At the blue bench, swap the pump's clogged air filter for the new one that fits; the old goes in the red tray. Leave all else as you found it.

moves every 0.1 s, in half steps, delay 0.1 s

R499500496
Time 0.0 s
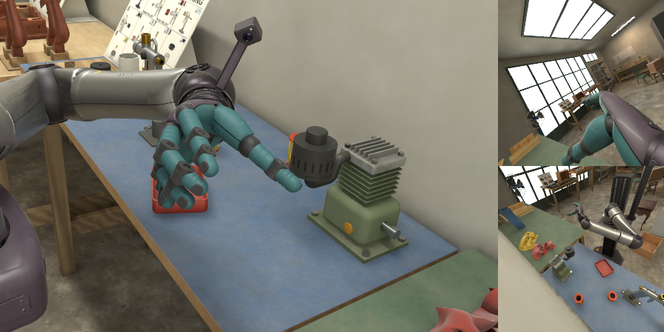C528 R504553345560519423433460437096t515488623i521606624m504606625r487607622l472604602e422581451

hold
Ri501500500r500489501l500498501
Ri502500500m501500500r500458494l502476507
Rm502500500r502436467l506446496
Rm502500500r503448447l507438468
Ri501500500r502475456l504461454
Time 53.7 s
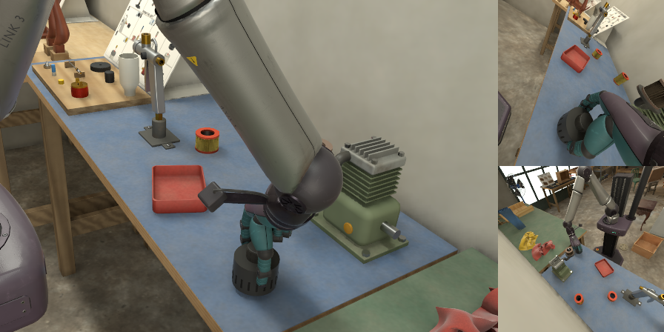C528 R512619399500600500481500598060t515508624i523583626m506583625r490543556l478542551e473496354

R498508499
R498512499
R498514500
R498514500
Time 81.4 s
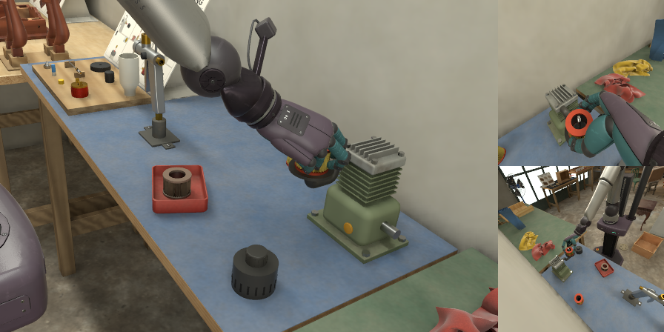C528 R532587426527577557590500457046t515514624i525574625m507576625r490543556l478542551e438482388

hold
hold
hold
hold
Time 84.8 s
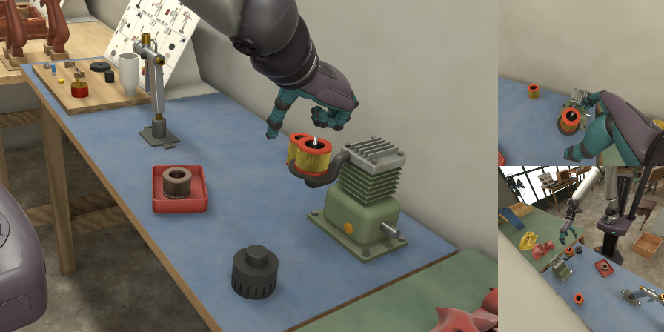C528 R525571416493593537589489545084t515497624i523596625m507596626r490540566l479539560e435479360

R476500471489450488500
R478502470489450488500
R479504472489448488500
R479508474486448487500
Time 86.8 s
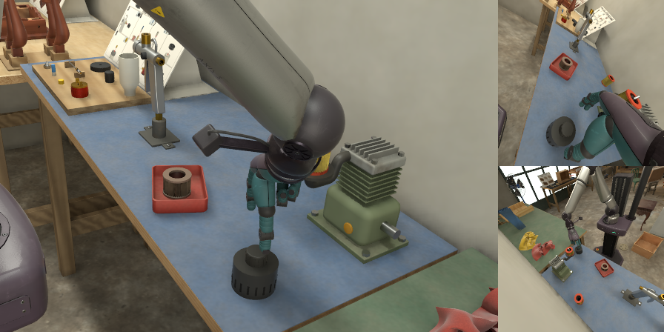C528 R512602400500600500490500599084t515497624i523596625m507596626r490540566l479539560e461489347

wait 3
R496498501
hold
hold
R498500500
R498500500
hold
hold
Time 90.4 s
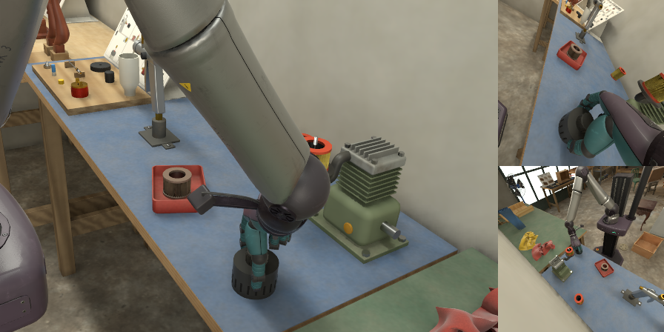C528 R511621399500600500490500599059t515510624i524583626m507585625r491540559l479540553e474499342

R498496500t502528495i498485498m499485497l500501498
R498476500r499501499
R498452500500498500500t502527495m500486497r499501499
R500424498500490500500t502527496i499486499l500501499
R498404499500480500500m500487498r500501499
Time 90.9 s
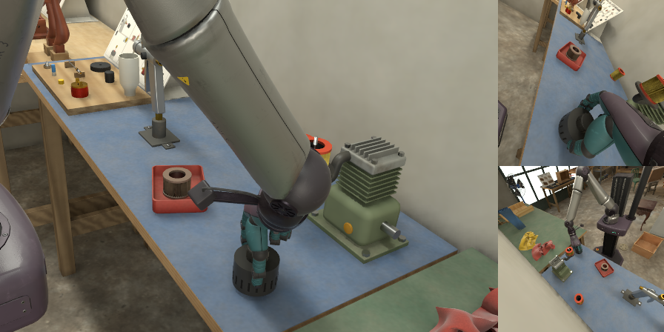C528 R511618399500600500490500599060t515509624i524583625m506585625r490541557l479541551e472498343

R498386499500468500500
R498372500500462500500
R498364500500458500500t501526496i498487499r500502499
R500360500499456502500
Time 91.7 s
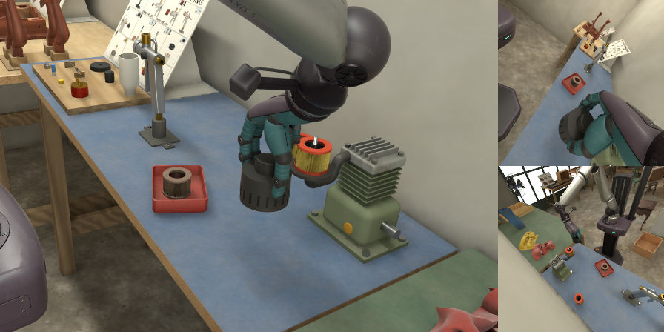C528 R512580399500600500453500588060t516510624i523584626m506585625r490543556l478542550e456486349

R538418552500452500500
R552446569500454502500
R562472584500458502500
R566488591500460500500
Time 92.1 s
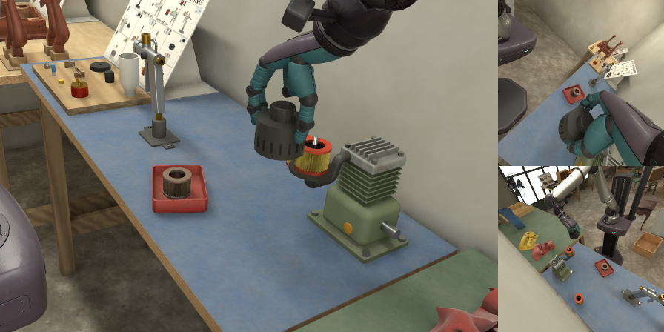C528 R516565406500600500432500573060t516510624i524583626m506585625r490543556l478542550e462489352

R566498593500460500500
R563506589500462498500
R548524569500464500500
R531540544500468500500
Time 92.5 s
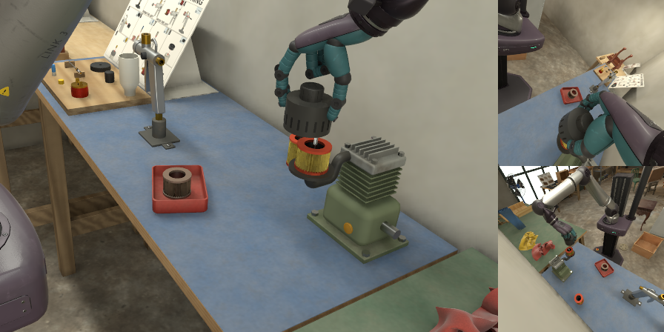C528 R527564420500600500417499556060t516510624i524583626m506585625r490543556l478542550e479500360

R514546521500474500500
R504540507500482498500
R500526502500490498500
R498514500500494498500
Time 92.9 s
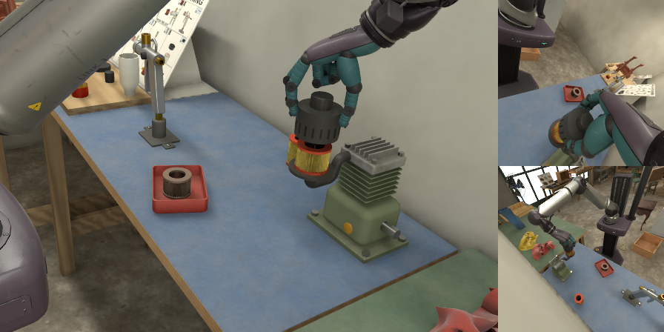C528 R532570426499600500410499543060t516510624i524583626m506585625r490543556l478542550e487508367

hold
Rt501528496
hold
hold
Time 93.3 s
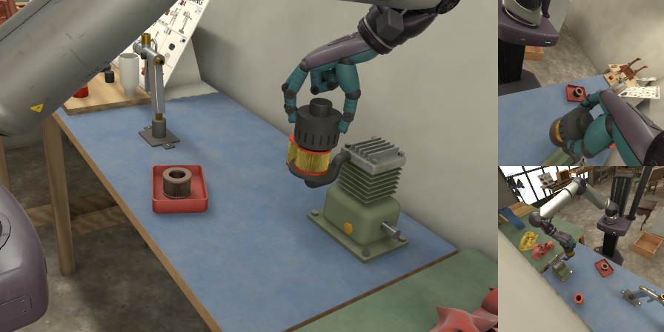C528 R532572426500600500409500540060t516510624i524584626m506585625r490543556l478542550e488509368

R500514498500496500500
R499530496500492500500i498485498
R499538496500490500500
R497534497500490500500
R498522499500492500500t501529495m501486497
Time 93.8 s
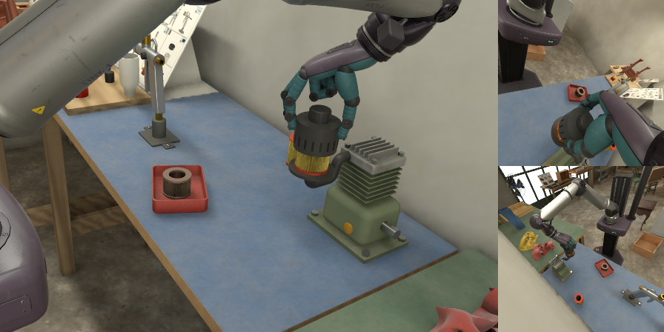C528 R532575426500600500407500538060t516509624i523583625m506585625r490543556l478542550e489510368

hold
hold
R498500499
hold
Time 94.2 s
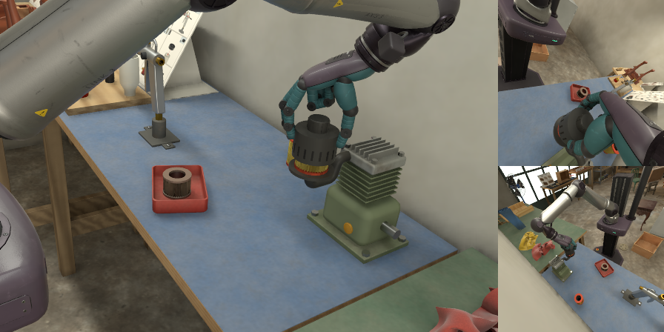C528 R532578426500600500406500534060t515509624i523583625m507585625r490543556l478542550e490511368

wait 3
R498500499
R498504500
R498508500
R498510499
R498512499
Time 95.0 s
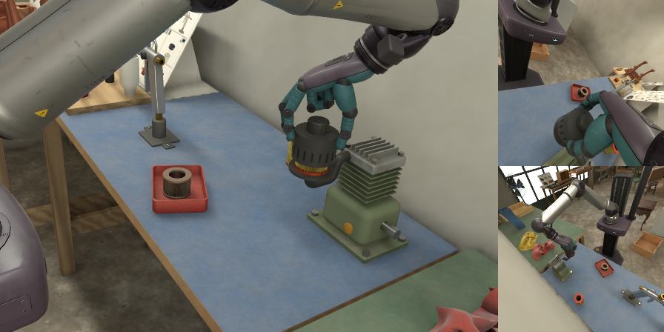C528 R532579426500600500406500534060t515509624i523583625m507585625r490543556l478542550e490512368

R498512499
R498512499
R498512499
R498512499
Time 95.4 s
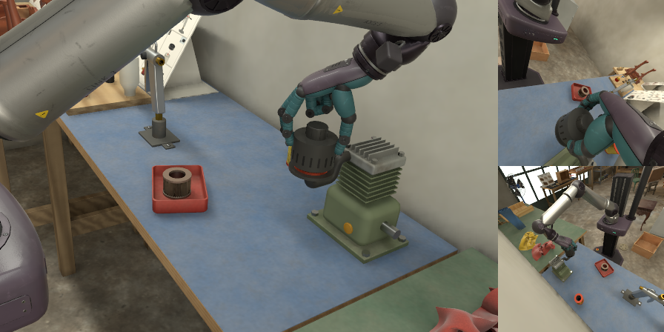C528 R531581426500600500406500534060t515509624i523583625m507585625r490543556l478542550e490512368

R500512498t501528495m500487498
R498512500
R498514500
R498498500
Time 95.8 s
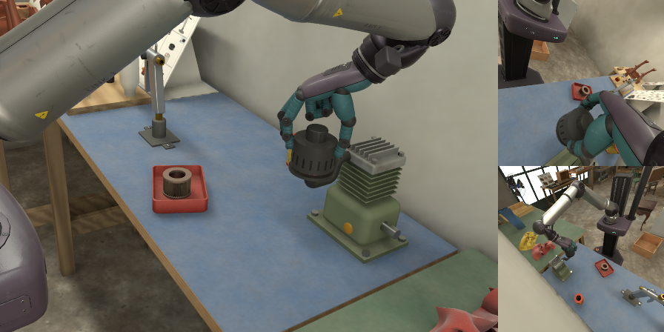C528 R532583426500600500406500534060t515509624i523583625m507584625r490543556l478542550e491512368

hold
hold
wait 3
R498500500500516500500t501527497i499487499m499488499
R498500500500536500500
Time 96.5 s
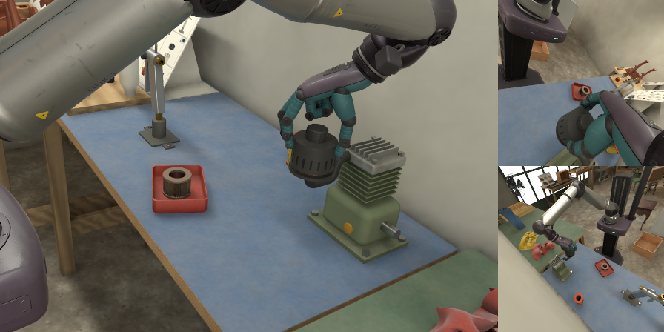C528 R532582426500600500406500534060t515509624i523583625m507584625r490543556l478542550e491512368

R498500500500572500500t501526497i499488499m500489499
R498500500500602500500t501525497m500489498
R498500500502626500500t501527496i498487499m500488498
R500500498502636500500t501529495i498486498m499487497
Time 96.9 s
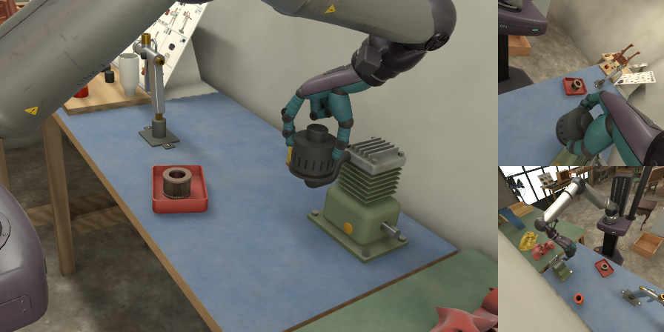C528 R531582426500600499420500561060t516509624i524583625m507585626r490543556l478542550e487508363

R500500498502638500500t501531495i498485499m499486498
R500500498500638500500i498485498
R500500498500640498500
R501500496500638498500
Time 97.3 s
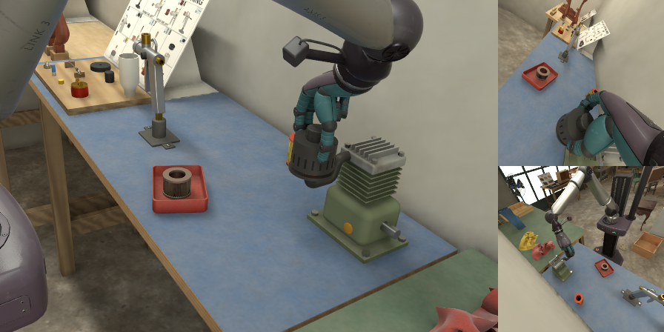C528 R531582426499600500482500598060t516509624i524583625m506584626r490543556l478542550e472495357

R500500494500632498500
R500500494500622498500
R500500494500610498500
R500500494500594498500t501528495m500485497
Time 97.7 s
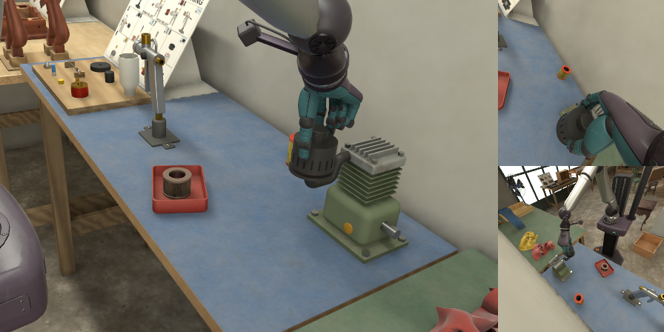C528 R531582427499600500552501585059t516510625i523584625m506585626r490543556l478542550e455484364

R500500494500584498500
R499500494500576498500
R499500494500574500500e451498576
R499500494498572500500
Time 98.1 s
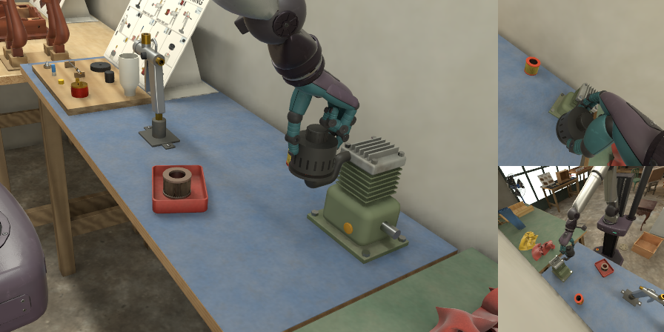C528 R531582427500600501587500550059t517511625i524585625m507586625r490543556l478542550e444481376

R500500494498572500500t499526496
R499500494496576499500
R498500492496592499500
R498500492496612499500t498525496m500485498
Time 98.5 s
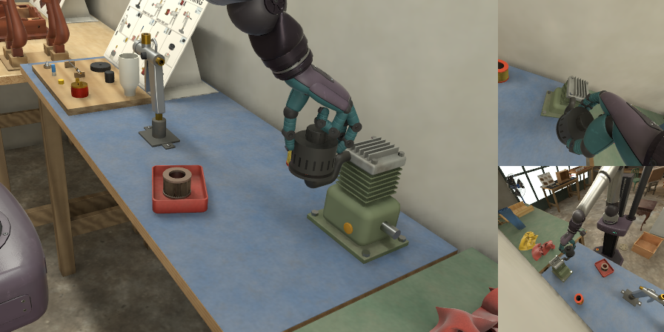C528 R531582427499600502599500513059t517511625i524585625m507586625r490543556l478542550e437482388

R498500492496628501500
R498498492496636501500
R498498492496638501500
R496498493496640501500t497527496
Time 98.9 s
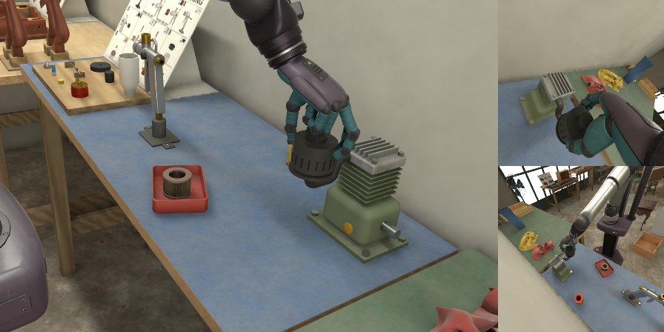C528 R532582427500600502587501451060t518510625i524584625m507585625r490543556l478542550e434489406

R494500493497640503500
R495500495497638503500t496529495
R495500497497616505500t496531494
R496500499497588505500t497526496i499488499m500490498
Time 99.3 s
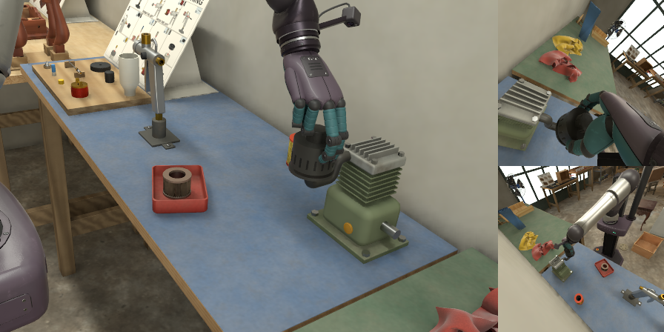C528 R532582426502600501530501404060t517509625i524583625m507584626r490543556l478542550e441502422

R496500499499558504500t500510500i500496500m500496500
R494500500499534502500t502499500i500501500m500501500
R496500499499518502500t502497500i499503500m500503500
R496500499t501496500i499505500m500505500
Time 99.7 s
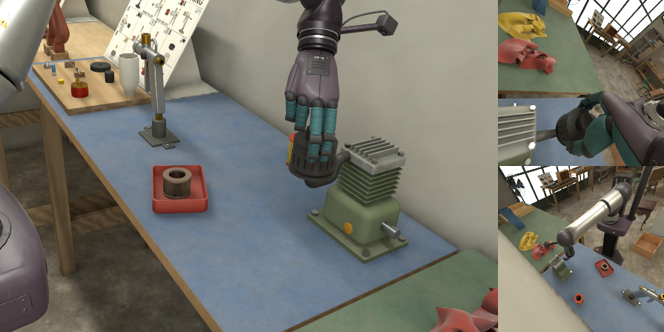C528 R532582426501600500489500401062t517507625i525583625m507585626r490543556l478542550e450510426

Rt499493500i499509500m499508500r500499502l500500503
Rt498495500m499505500r500498506l500499503
Rt498498500i500504500r500498504l501498506
Rr500498506l500499503
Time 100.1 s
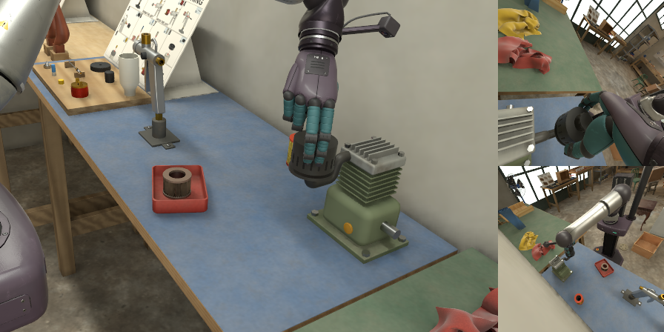C528 R532583426500600500486500401076t517501625i523592625m507592626r490542558l478541553e451511427

Rt499501500i500499500r500499505
Rr500499505l500500502
Rr500500502
R501498496r500500501
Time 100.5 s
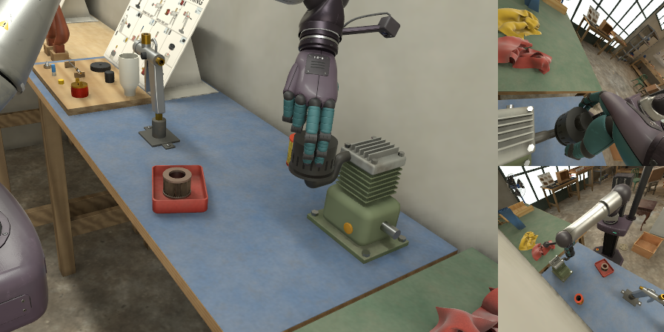C528 R532583426500600500486500401076t516501625i523592625m506592626r490540565l478540556e451511427

Rl500500502
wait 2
R500500498
Rl501499501
hold
R500500498500492500500
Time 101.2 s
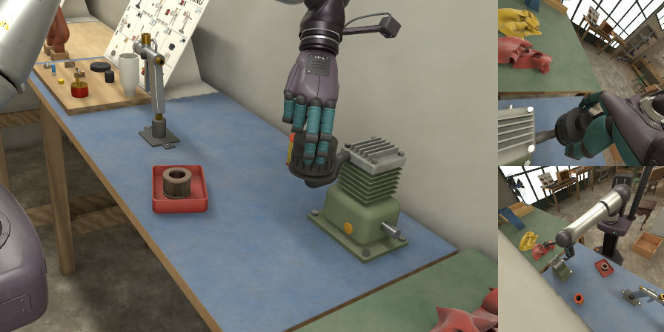C528 R532583426500600500486500401076t516501625i523592625m506592626r490540566l479539560e451511427

R499498496500478500500
R499498496500450500500
R499498496502416500500e443442469
R500498498500388500500
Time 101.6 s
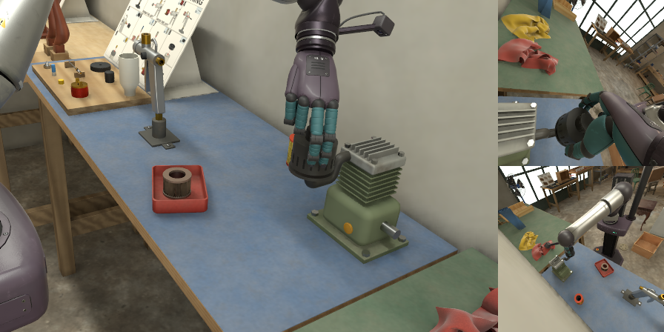C528 R532583426500600500501500400076t516501625i523592625m506592626r490540566l479539560e449509426

R498498499500370500500
R498498499500364500500
R498500499500360500500
R498500499500360498500
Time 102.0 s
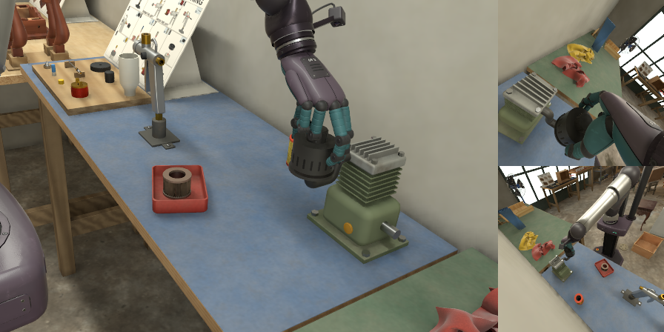C528 R532583426499600500564500423076t516501625i523592625m506592626r490540566l479539560e438497417

R498500499501360498500
R498498499501368498500
R498498499501386498500
R500496498501404498500
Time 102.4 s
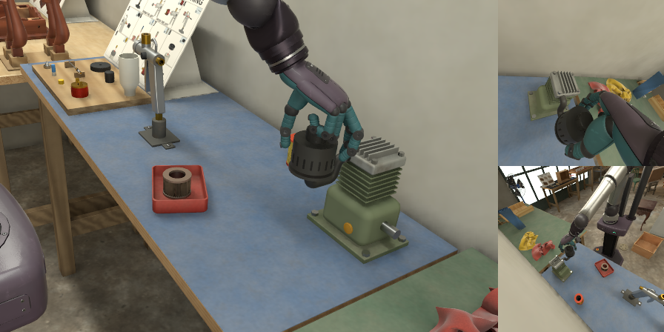C528 R532583426499600500599501487076t516501625i523592625m506592626r490540566l479539560e435486399

R500496498501416498500
R501494498501422498500
R501494496502426500500e540494420
R501494496502426500500
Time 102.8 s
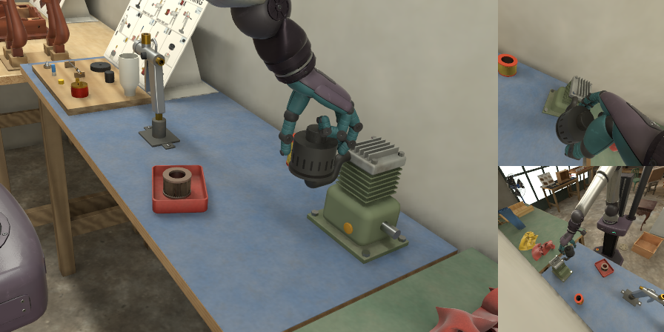C528 R532583426499600499594501533076t516501625i523592625m506592626r490540566l479539560e440482384

R501494498502426500500
R501496498504418499500e556510426
R501496498504410499500
R500494498504398501500
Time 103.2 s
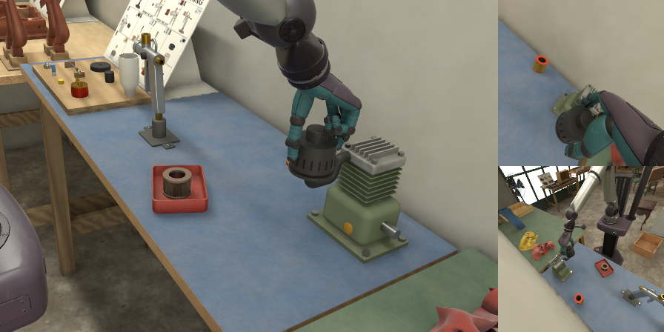C528 R532583426500600498573502569076t516501625i523592625m506592626r490540566l479539560e448482373

R500494500504384501500
R500494500504372501500
R501496498504364501500
R501496498504360501500
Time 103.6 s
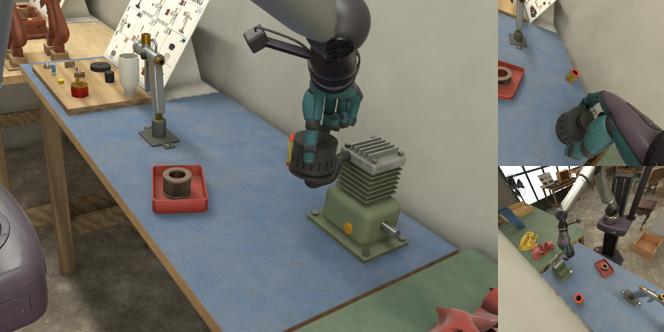C528 R532583426500600499519501598076t516501625i523592625m506592626r490540566l479539560e460487363

R501498496502360501500
R499498496500360502500
R499500494500362502500
R499500494499372502500
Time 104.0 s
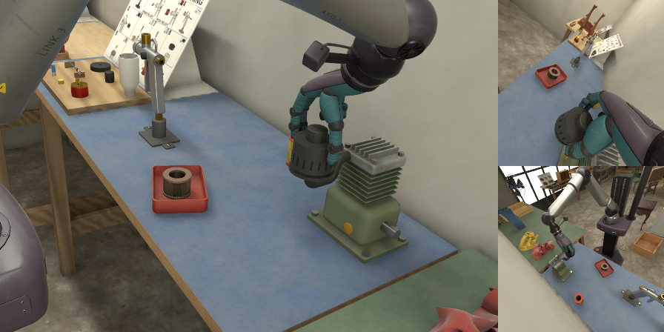C528 R532582426501600500446501584076t516501625i523592625m506592626r490540566l479539560e478499361

R499500496499394502500
R499500496499424502500t499508500i500490500m500491500
R498500499499452502500t499511500i500487500m500488500
R498500499499472502500m500489500
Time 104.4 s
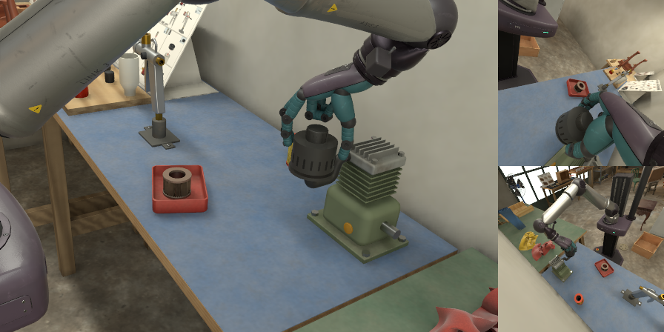C528 R532583426501600501409500542068t515505625i523587625m506588626r490540566l479539560e488510367

Rt500499500i500499500m500499499
Rt501512500i499495500m500495499r500500498l500501498
Rt502524497i499489499m500490497r500500497l500500497
Rt502529496i499485499m500486497l501500497
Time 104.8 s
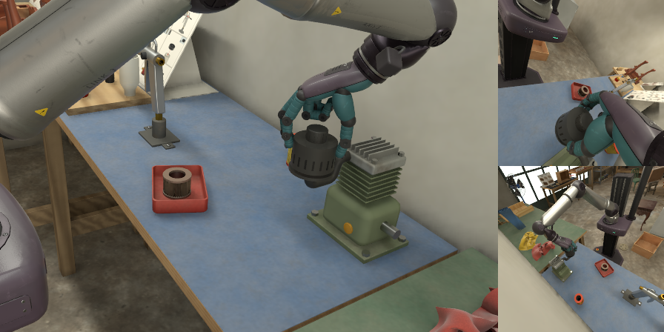C528 R532583426500600500406500534062t515508625i523585625m506586625r490540565l479539559e490512370

Rt502530495i499482498m500483497r500500497l501500497
Ri499481498m500483497r500500497
R499498496500506500500l500500498
R499498496500522500500i499482498r500500497l500500498
R499498496500546500500
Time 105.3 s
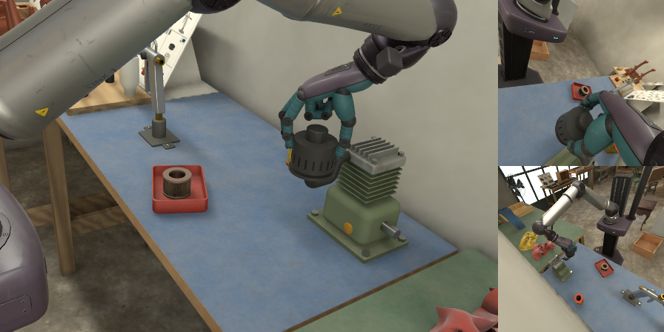C528 R532583426500600500406500535060t515509625i524584625m506585625r491540561l479539555e490512370

R499498496500580500500r500501497l500501498
R499498496500610500500
R499498496500630500500
R499498496500638500500t504530495r499501499l500501498
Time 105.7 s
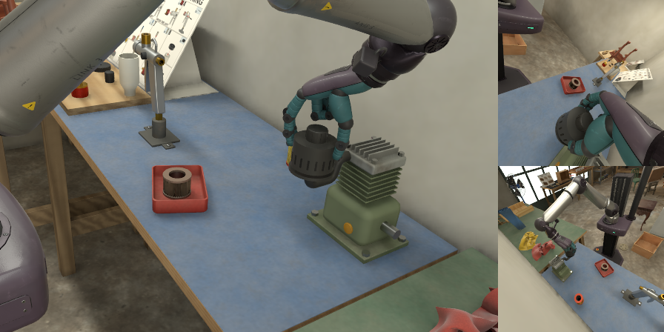C528 R532583426500600500423500564060t514510625i524584625m507585625r491541558l479540553e486506364

R499498496500640500500
R499498496500642500500
R499498496500642498500t505530495r500501499l500501499
R499498496500640498500
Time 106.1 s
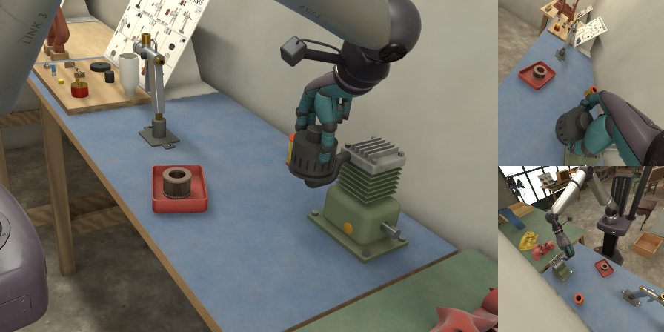C528 R532583426499600500487500599060t514509625i524584625m507585625r490542557l478541551e471493360

R499498494500632498500
R499500494500624498500
R499498494501610498500
R497498497501594498500
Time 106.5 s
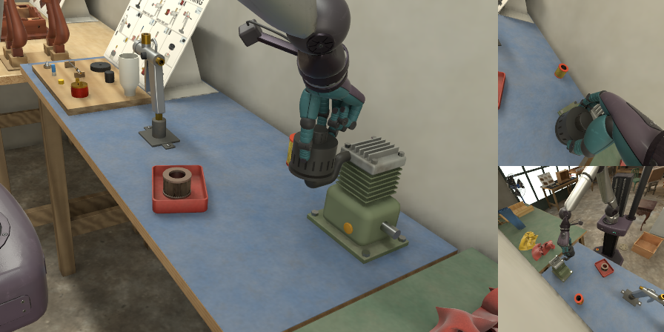C528 R532583426499600499556501583060t516510625i524584625m507584625r490542556l478542551e454484366

R497498497501582498500
R497498497500576500500
R497498497500576500500e454500573
R497498497500576500500t501530494i498482498r500501500
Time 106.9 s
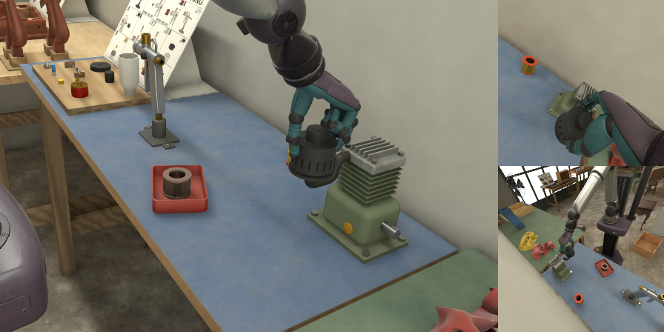C528 R532583426500600500588500547060t517510625i524585625m507584625r490542556l478542551e443482378

R499498496500576498500
R499498496498586499500
R500498498498604499500
R500498498498622499500t500529495m499485497
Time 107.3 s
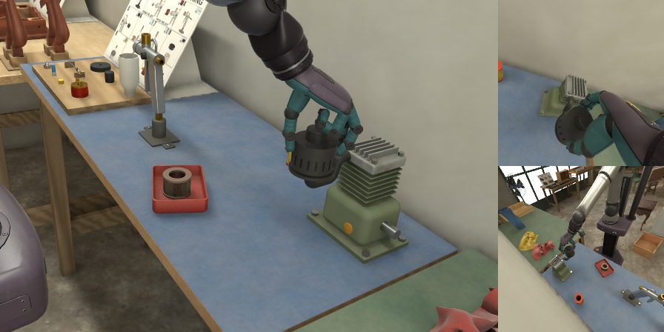C528 R532583426499600501600501508060t517509625i524584625m507584625r490543556l478542550e437483390

R500498498498634499500
R499496496498638499500t500528496i498484499m500486498e515568618
R499496496500640500500t500527496i498485499m500487498
R499496496500640500500t501527496i498486499m500488498
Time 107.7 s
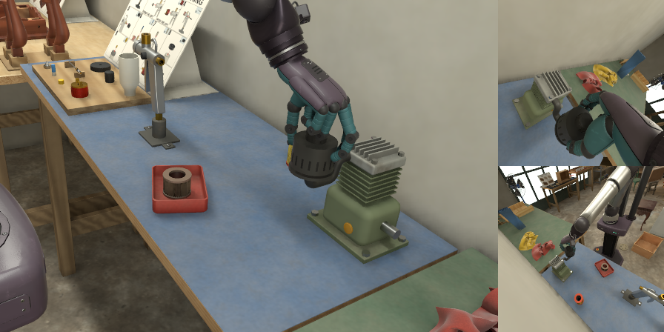C528 R532583426500600500582500443060t516508624i524584625m506583625r490543556l478542550e435491409

R499498496500640500500t501526497
R500498498500626502500t501528496
R500498498500602502500t501529496m500488498
R500498498500572502500t501516499i499492500m500493499
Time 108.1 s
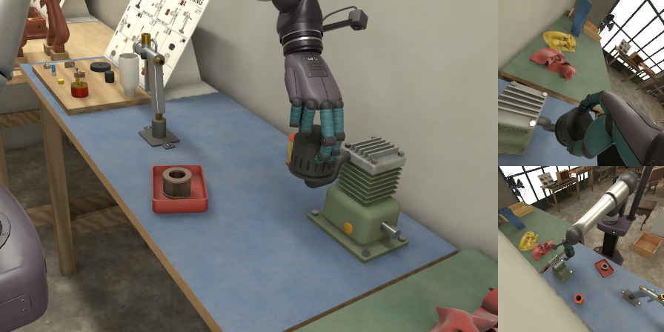C528 R532583426501600500521499402060t515508624i523583625m506583625r490543556l478542550e444504423

R500498498500546502500t501501500i500499500m500499500
R499498496502526501500t501498500i500502500m500502500
Rt501496500i500504500m500504500
Rt501493500i500508500m500508500r500499502l500499501
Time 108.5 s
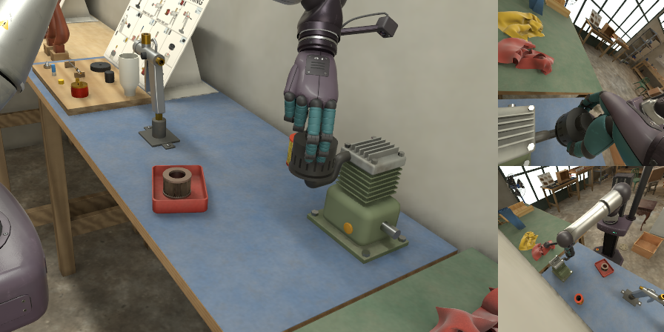C528 R532583426500600499488499401063t514506624i524584626m506585626r490543556l478542550e451510426

R500500498r500497503l500499503
Rt500497500i500504500m500504500r500498506l501498506
Rt500501500r500499505l500499504
hold
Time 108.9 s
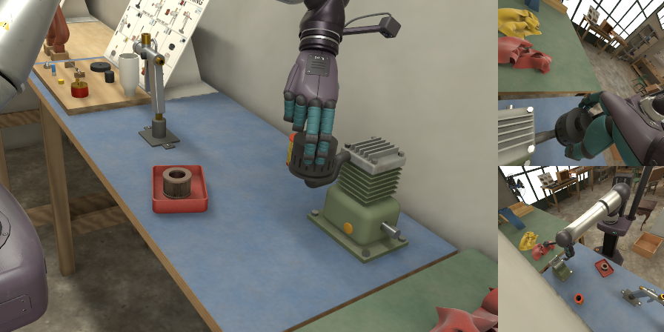C528 R532583426500600500486500401077t515500624i524592626m506592626r490541559l478541553e452510426

R500500498500492500500r500500502l500500502
R500500498500478500500r500500502
R500498498500450500500
R499498496500416500500r500500502l500500502
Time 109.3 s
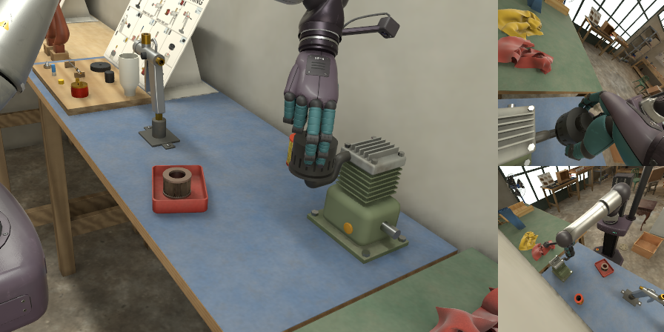C528 R532583426500600500490500401076t515501624i524592626m506592626r490541563l478540557e451509426

R499498496500388500500
R499498496500370500500r500500502
R498498499500364500500
R498498499500360498500l501499501
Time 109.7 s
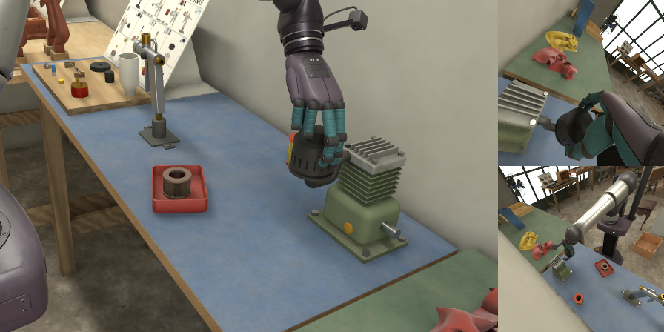C528 R532583426500600500540500408076t515501624i524592626m506592626r490541565l478540559e441500420

R498500499500360498500
R498500499500360498500
R498500499501368498500
R498498499501386498500
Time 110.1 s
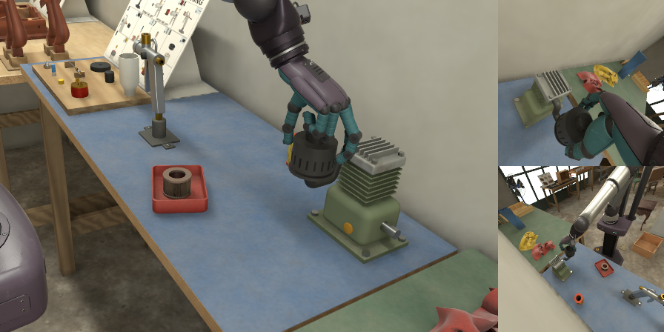C528 R532583426499600500592501461076t515501624i524592626m506592626r490541566l479539560e435488404

R498496499501404498500
R500494498501416498500
R501494498501422498500
R501494496502424500500e542492420
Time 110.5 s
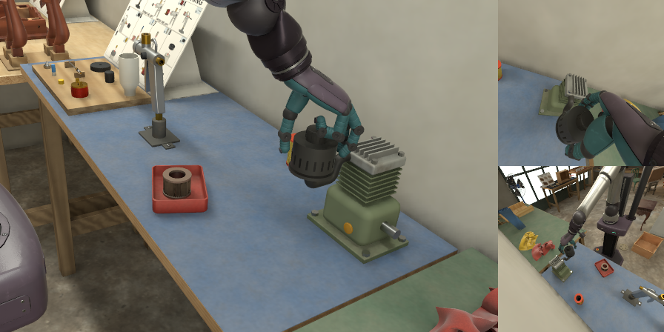C528 R532583426499600499598501518076t515501624i524592626m506592626r490541566l479539560e439482387

R501494496502426500500
R501494498502426500500
R501496498502418500500
R500496498504408499500e566520424
